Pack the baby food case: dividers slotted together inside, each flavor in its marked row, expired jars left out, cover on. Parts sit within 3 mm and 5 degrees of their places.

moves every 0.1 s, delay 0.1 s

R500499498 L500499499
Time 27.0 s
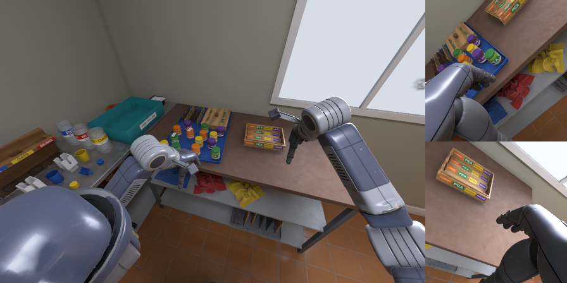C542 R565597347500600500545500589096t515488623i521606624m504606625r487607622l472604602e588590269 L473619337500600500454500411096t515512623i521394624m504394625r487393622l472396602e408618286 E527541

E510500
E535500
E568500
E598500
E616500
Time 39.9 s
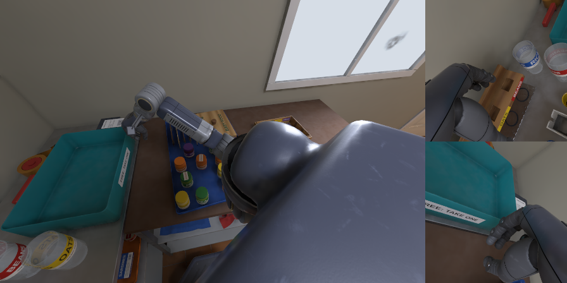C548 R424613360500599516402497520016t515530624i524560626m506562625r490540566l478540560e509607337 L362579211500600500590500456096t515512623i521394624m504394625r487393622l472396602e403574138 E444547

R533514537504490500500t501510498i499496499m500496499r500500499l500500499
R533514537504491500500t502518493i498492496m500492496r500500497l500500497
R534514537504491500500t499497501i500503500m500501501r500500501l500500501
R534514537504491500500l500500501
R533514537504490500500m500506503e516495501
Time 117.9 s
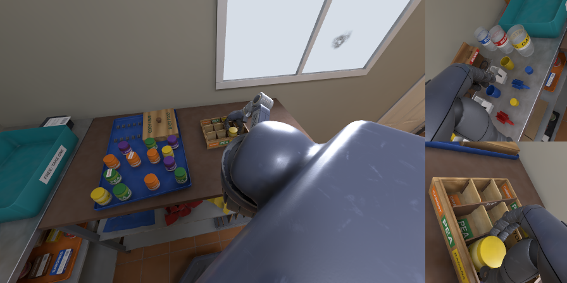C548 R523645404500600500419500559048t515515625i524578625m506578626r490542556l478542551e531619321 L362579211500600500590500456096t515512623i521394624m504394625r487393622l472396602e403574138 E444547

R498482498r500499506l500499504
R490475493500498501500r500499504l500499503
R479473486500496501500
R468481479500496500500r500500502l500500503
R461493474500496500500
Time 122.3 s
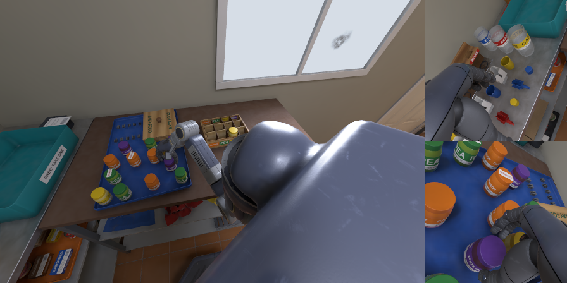C548 R444647355500600500406500533054t515512625i524582626m506581626r490540566l478540559e512633297 L362580211500600500590500456096t515512623i521394624m504394625r487393622l472396602e403574138 E444547

Rt500504500i500495500m500494500
Rt500504500i500495500m500494500
Rt500499500i500495500m500500499
Rt500503500i500499500m500498499
Rt501510498i500497499m500495498r500500498l501500499
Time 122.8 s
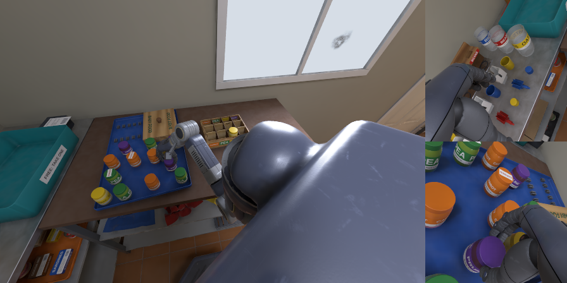C548 R444647355500600500406500533044t515516625i524574626m506575626r490540566l478540559e512633297 L362580211500600500590500456096t515512623i521394624m504394625r487393622l472396602e403574138 E444547

Rt501517497i499494499m500491498r500500497l501500497
R501498500t501518496i499492498m500491497r500500497
R501490500t501518497i499491499m500490498r500500497l500500498
R502479500r500500497l500500498
R505465502500502500500r500500497l500500498e498493521
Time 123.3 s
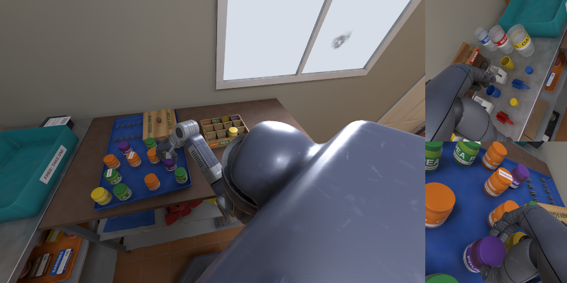C548 R444646355500600500406500533041t515518624i524574625m506574625r490540562l479540556e512633298 L362580211500600500590500456096t515512623i521394624m504394625r487393622l472396602e403574138 E444547

R511456505500504500500i499491498m500490497r500500497l501501498
R523457512500507500500
R533465518500509500500r500501497l500501498
R541478523500508500500
R545490526500507500500
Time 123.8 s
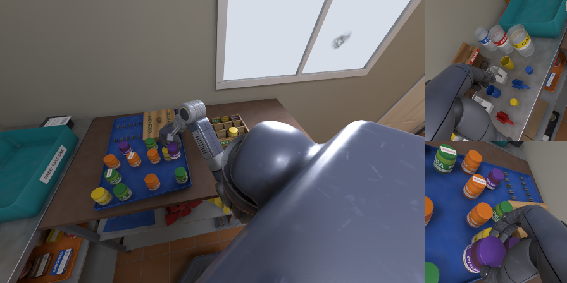C548 R453626360500600501409500542041t515517624i524573625m506573625r490540558l479541553e511629309 L362580211500600500590500456096t515512623i521394624m504394625r487393622l472396602e403574138 E444547

R547497527500508500500r500501499l500501498
R548499526500507500500
R548499526500507500500
R547499526500507500500r499502499
R547499526500507500500
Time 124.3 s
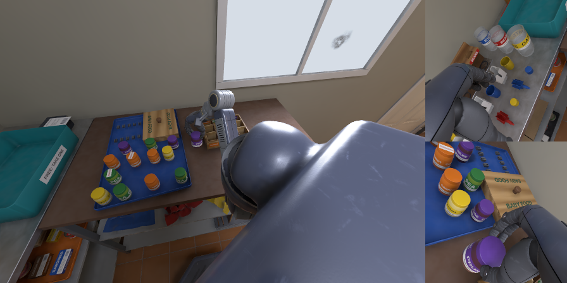C548 R478623374499600500416499555041t515517624i524573625m506573625r490541557l478542551e517627312 L362580211500600500590500456096t515512623i521394624m504394625r487393622l472396602e403574138 E444547

R548499526500507499500
R548499526500507499500e517491512
R547499526500507500500
R547499526501507500500
R547499526501507500500
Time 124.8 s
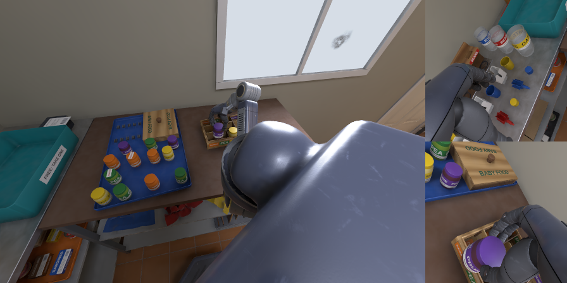C548 R504623389500600500424500565041t515517624i524573625m506573625r490543556l478542551e525623318 L362580211500600500590500456096t515512623i521394624m504394625r487393622l472396602e403574138 E444547

R547498526500508500500
R546498526500507499500
R545499525501507499500
R541500522501506500500
R528505514501504500500
